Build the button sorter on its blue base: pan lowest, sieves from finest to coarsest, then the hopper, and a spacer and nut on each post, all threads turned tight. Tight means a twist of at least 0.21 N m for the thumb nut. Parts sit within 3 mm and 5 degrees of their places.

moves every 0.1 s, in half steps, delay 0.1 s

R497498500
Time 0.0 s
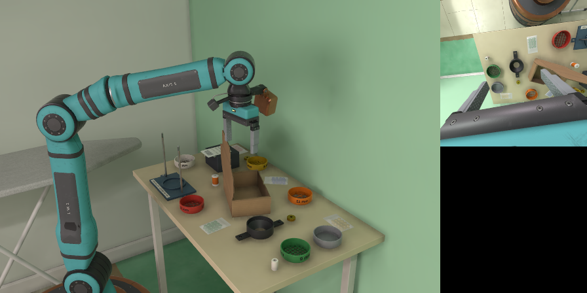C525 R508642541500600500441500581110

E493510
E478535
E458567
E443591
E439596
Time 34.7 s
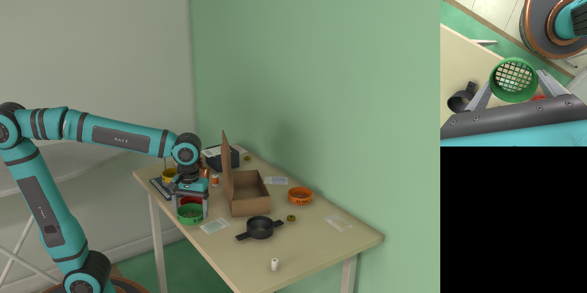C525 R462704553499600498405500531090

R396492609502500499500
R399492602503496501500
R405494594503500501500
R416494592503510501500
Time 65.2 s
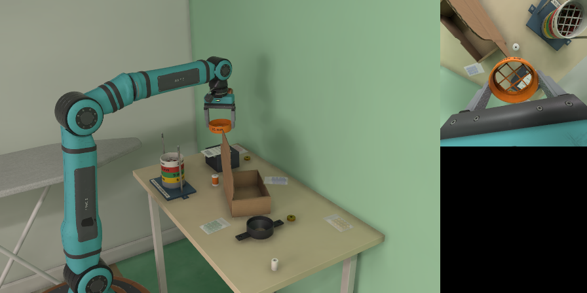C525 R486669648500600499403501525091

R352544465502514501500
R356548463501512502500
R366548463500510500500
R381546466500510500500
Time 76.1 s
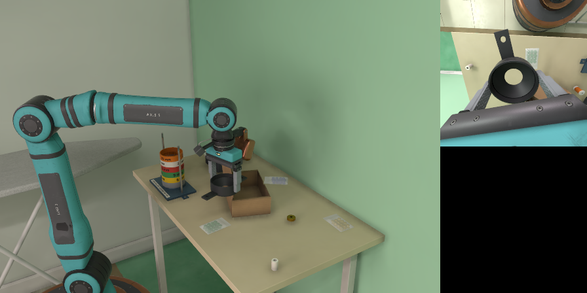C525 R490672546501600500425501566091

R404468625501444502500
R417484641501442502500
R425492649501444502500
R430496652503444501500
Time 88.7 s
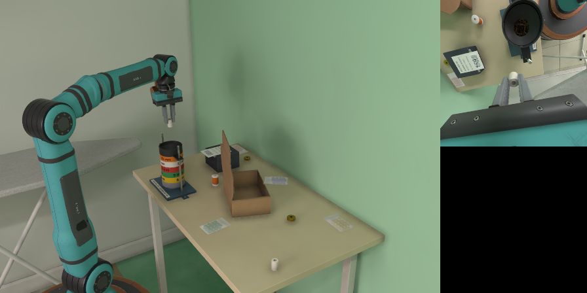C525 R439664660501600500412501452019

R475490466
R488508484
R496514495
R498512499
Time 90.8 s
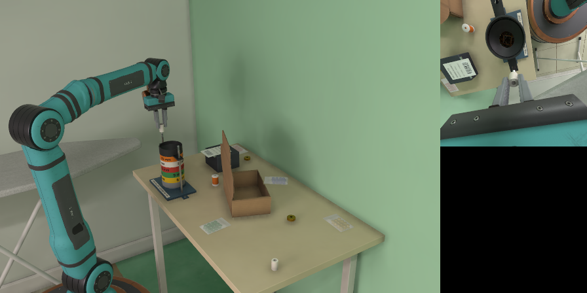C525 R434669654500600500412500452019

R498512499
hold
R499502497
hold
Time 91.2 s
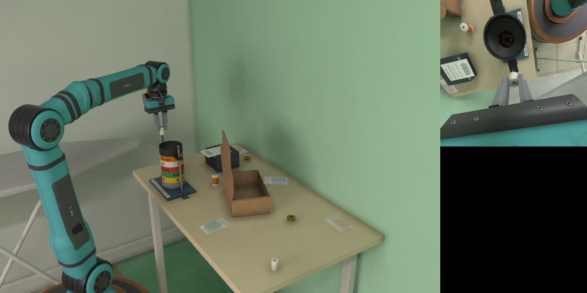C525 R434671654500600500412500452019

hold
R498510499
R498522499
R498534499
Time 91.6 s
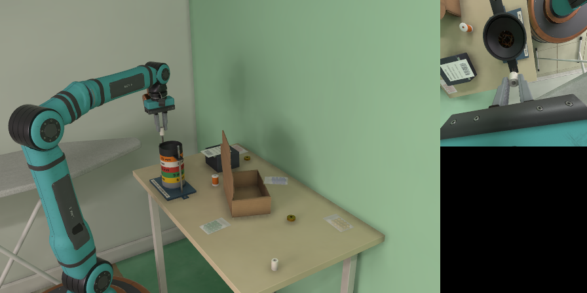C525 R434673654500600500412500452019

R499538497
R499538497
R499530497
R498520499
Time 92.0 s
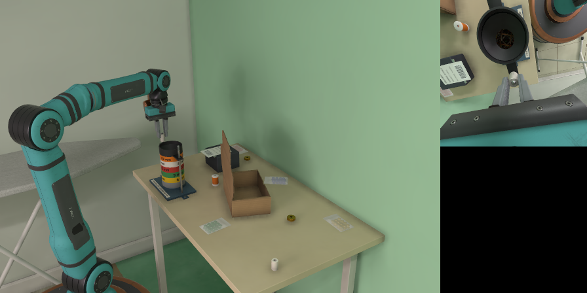C525 R434680654500600500412500452019

R498512499
hold
R499500497
hold
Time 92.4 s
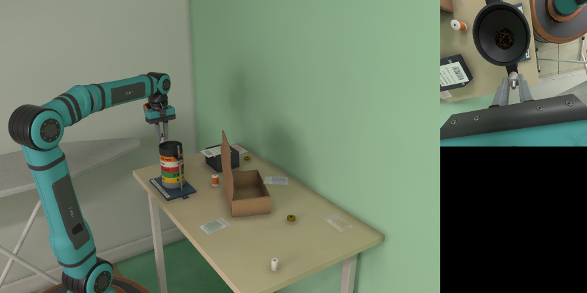C525 R434682654500600500412500452019

hold
R498498499500500500526
hold
hold
hold
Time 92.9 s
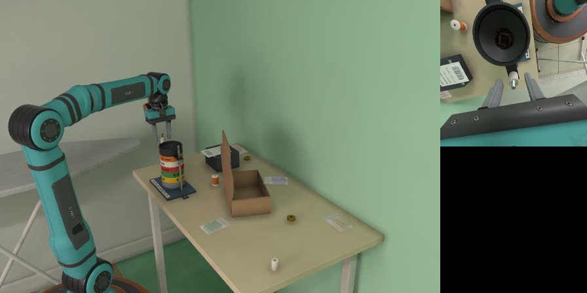C525 R434682654500600500412500452045

R501486494
R505468487
R520454463
R540456426
R560470389500498500500
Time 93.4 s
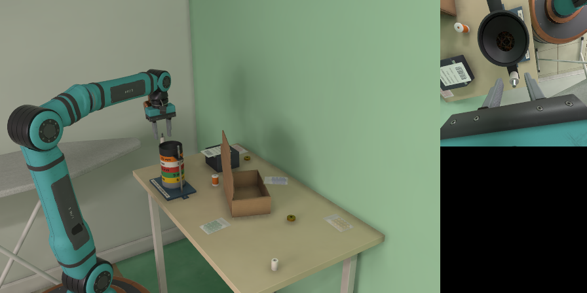C525 R436677651500600500412500452045

R572488364
R577504355500496500500
R582516353
R581524353498496499500
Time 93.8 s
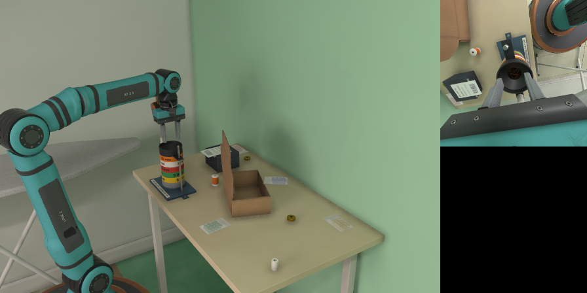C525 R449675628499600501413500451045

R580530352498496499500
R576534352497496498500
R576534352497496498500
R573532350497496498500
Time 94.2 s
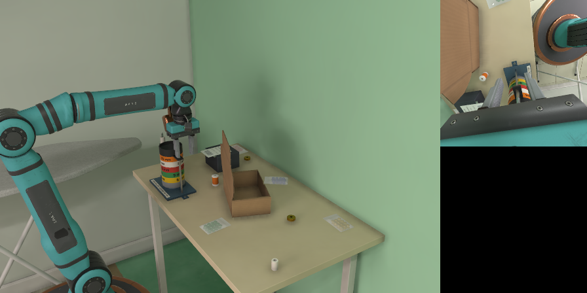C525 R463681602499600501414500449045

R574532351498496499500
R575532351498496499500
R576534352498496499500
R578534350497496498500
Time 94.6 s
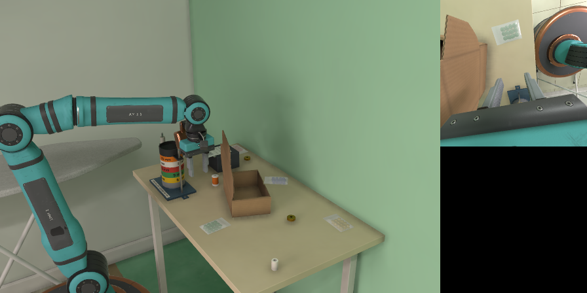C525 R476686576499600501416500446045

R579534351497496498500
R582536355497496498500
R587538361498496499500
R593542365
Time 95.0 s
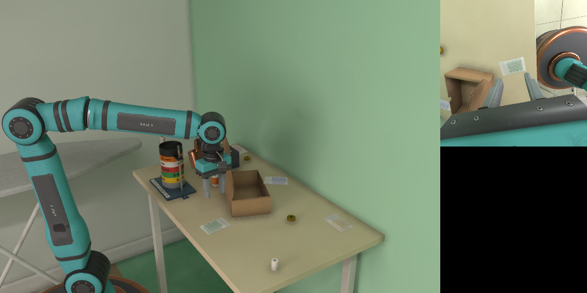C525 R491693550500600501417500444045

R598546369
R604548375497504498500
R608550380498508499500
R608550390498512499500
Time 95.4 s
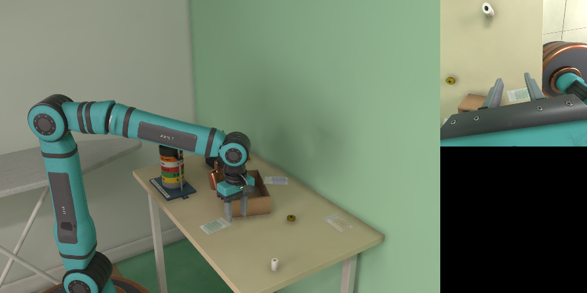C525 R509701527500600501417500445045

R603548397498512499500
R589544414497510498500
R569540432498508499500
R547536455498506499500
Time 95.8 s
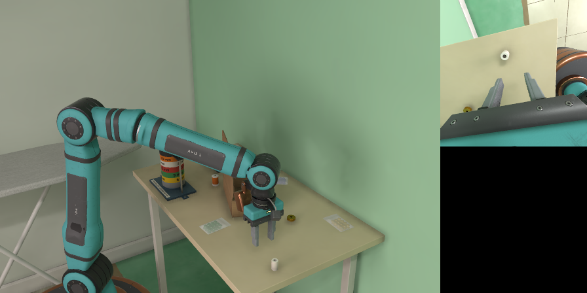C525 R526710510500600501413500450045

R524530477
R507524492
R498514499
R497508501
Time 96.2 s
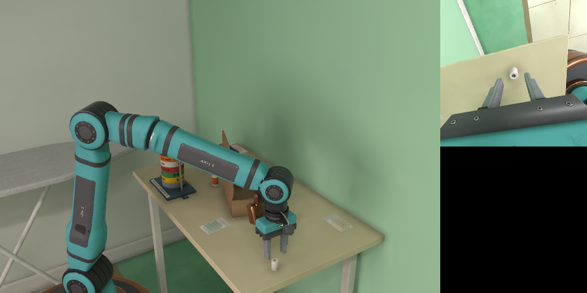C525 R531715505500600500412500452045

hold
hold
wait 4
R496498503
hold
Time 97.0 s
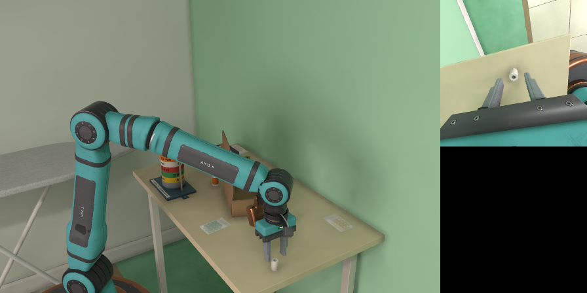C525 R531716505500600500412500452045

hold
R497496501
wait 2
R498508499
R498518499
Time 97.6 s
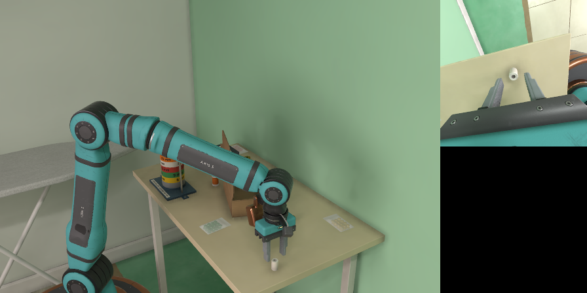C525 R531716506500600500412500452045

R497528501
R497526501
R497520501
R497512501
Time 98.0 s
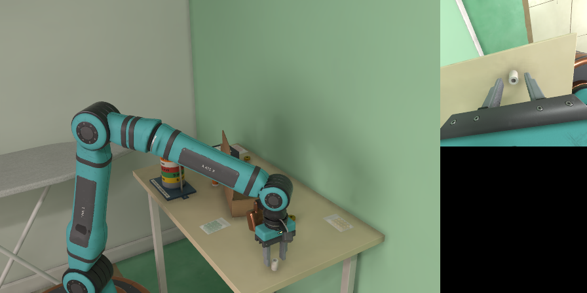C525 R531722506500600500412500452045

R497506501
hold
hold
R498496499500500500468
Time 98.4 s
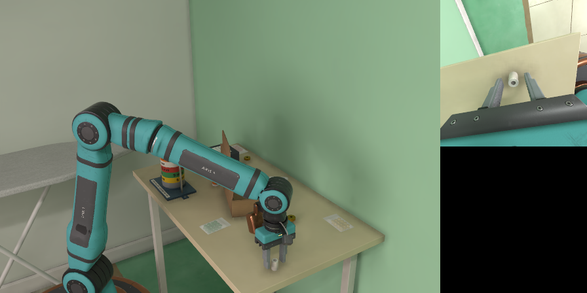C525 R531723506500600500412500452045

hold
hold
hold
hold
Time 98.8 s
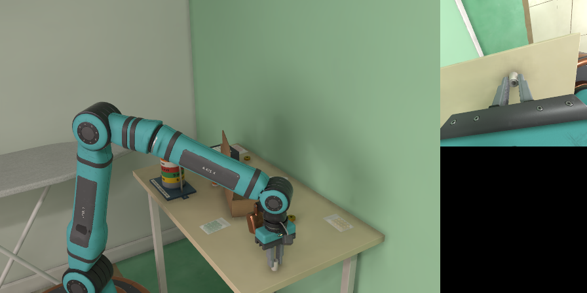C525 R531723506500600500412500452019

hold
R495474504500500500493
R488450509500498500504
R465418531500496500500
R440406556500492500500
R413404582500488500500
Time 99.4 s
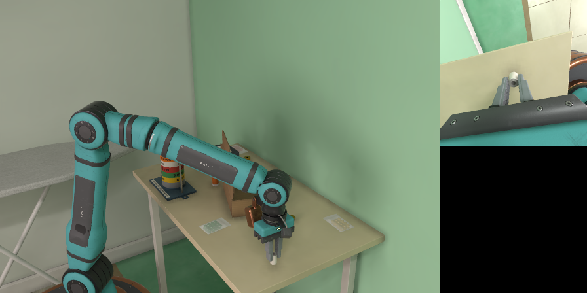C525 R528714509500600500413500451019

R399414596500486500500
R392428606500488500500
R394434611500492500500
R399438618
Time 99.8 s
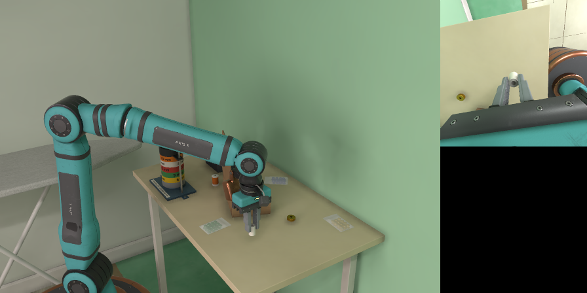C525 R510699526500600499417500444019

R404438624502500501500
R409440629502504501500
R413440632502506501500
R415440633502508501500
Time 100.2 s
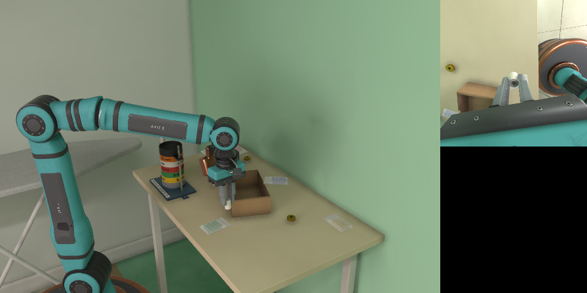C525 R494688548500600499417500445019

R417440634503508499500
R420442636
R422442637502506501500
R423444638502506501500
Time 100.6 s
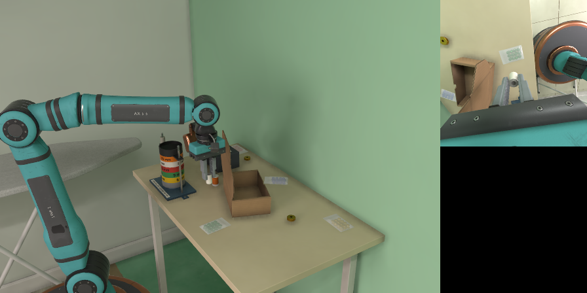C525 R479678572501600499414500448019

R424444639
R426444640503504502500
R428444638503504502500
R431448629
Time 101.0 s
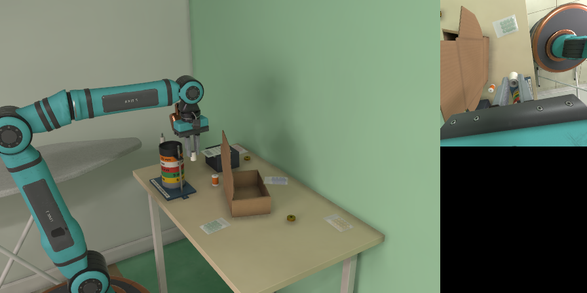C525 R466668596500600499413500451019

R436454618502504501500
R448466599
R459482578
R475500546
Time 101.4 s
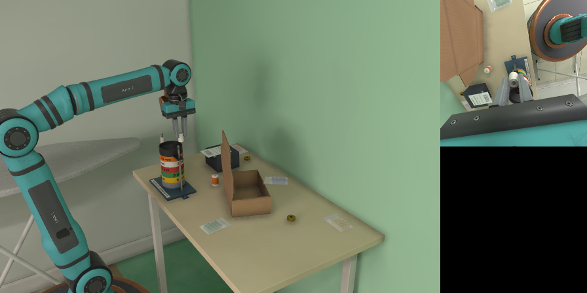C525 R455661616500600499412500453019

R489514521
R498516504
R500512500
hold
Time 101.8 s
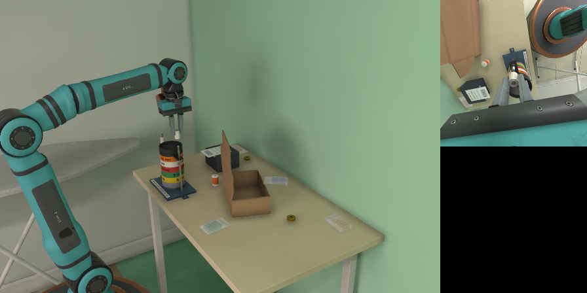C525 R453663620500600500412500453019

hold
hold
R498498499
hold
R499500497
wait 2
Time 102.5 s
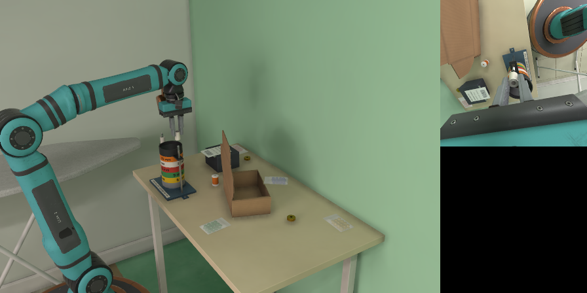C525 R453664620500600500412500453019

hold
R498510499
R498522499
R499528497
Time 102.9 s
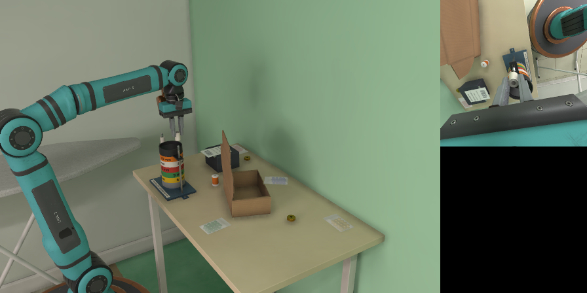C525 R453665620500600500412500453019

R497526496
R498520499
R498516499
R498514499
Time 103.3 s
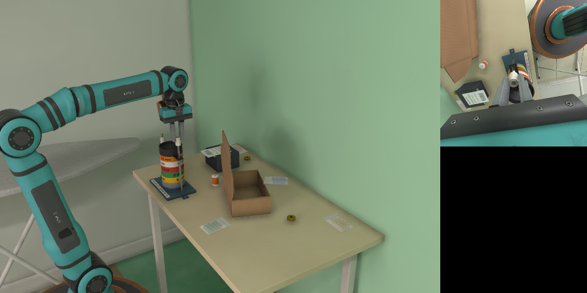C525 R453670620500600500412500453019

R498512499
hold
R498502499
hold
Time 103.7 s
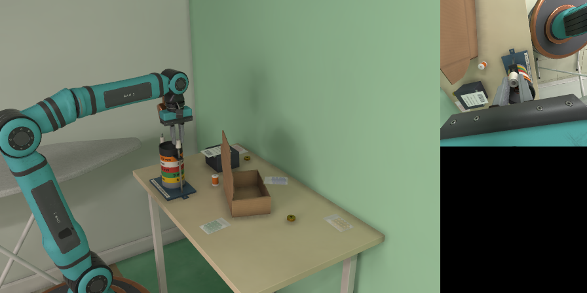C525 R453672620500600500412500453019

hold
hold
R498510499
R498522499
R498536499
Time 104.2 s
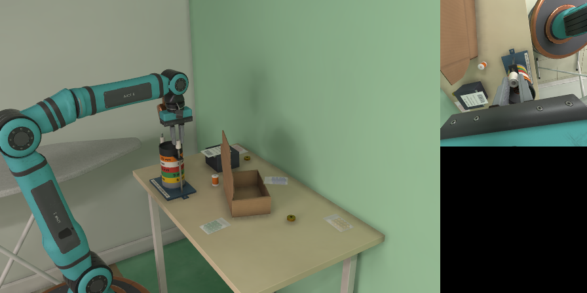C525 R453673620500600500412500453019

R498540499
R499536497
R499530497
R498520499
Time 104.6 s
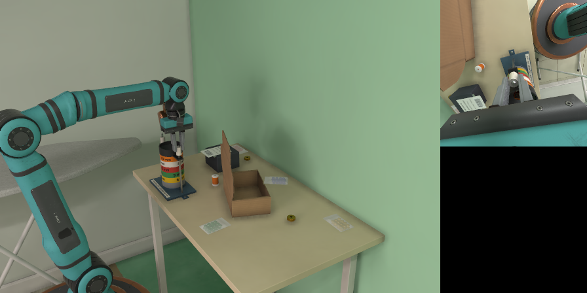C525 R453680620500600500412500453019

R498512499
hold
hold
hold
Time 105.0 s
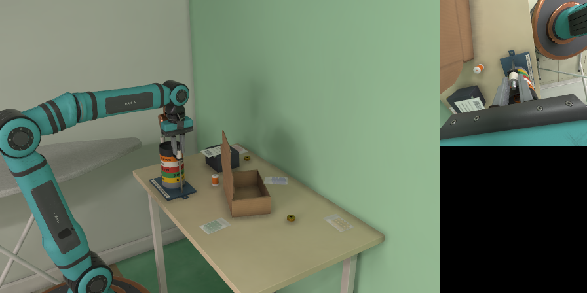C525 R453682620500600500412500453019

R498498499500500500526
hold
hold
hold
R498494499
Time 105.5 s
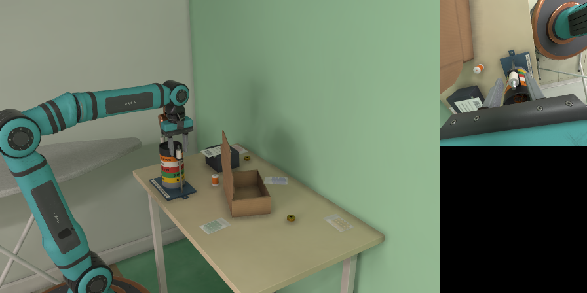C525 R453682620500600500412500453045

R502476496
R510450494501502498500
R535420480501504498500
R565402467500508500500
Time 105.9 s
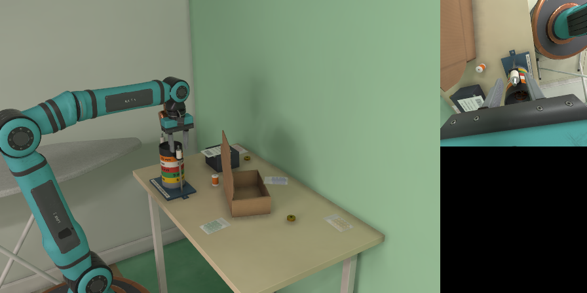C525 R455675619500600500411500454045

R598400452500512500500
R619408444500514500500
R633418442498514499500
R640430443498514499500
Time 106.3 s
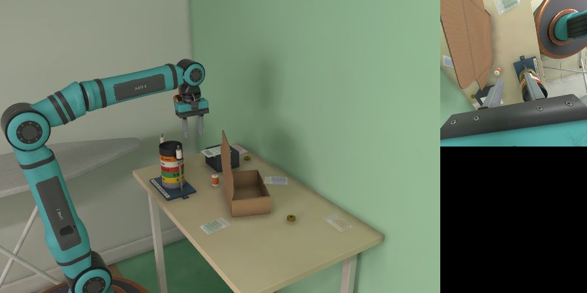C525 R475658610500600501408500460045

R647448446498514499500
R652468445498516499500
R655492446498516499500
R654516444498516499510
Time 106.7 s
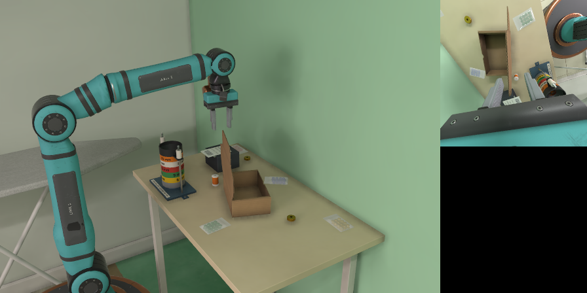C525 R501651601499600500405499469045

R639552442499516497500
R620584440499514498500
R600610438501514498500
R587624439500514498500
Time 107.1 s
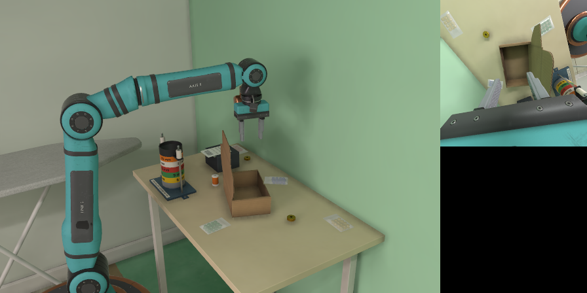C525 R524664591500600500403500478055

R579634440500516500500
R575636442498514500500
R573638442498514500500
R572636442498514498500
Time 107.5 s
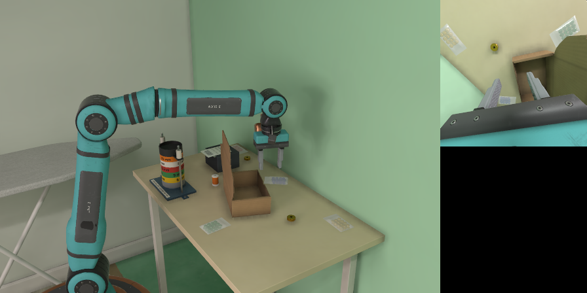C525 R539688580499600500401499487055

R568632445500514498500
R562624449500512498500
R548604460500510498500
R532582472
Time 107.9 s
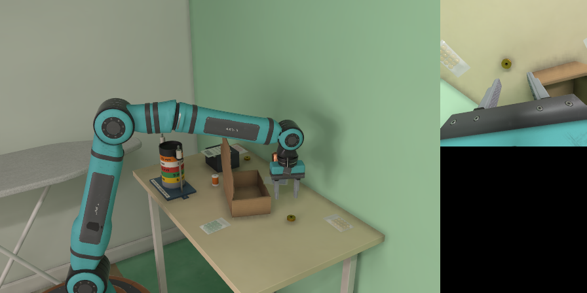C525 R550711571499600501400499495055

R517554487
R506536494
R500520500
R498510500
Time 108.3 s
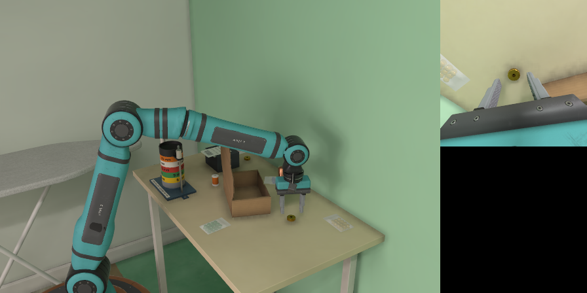C525 R553720569500600500400500496055

hold
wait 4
R496496502
hold
hold
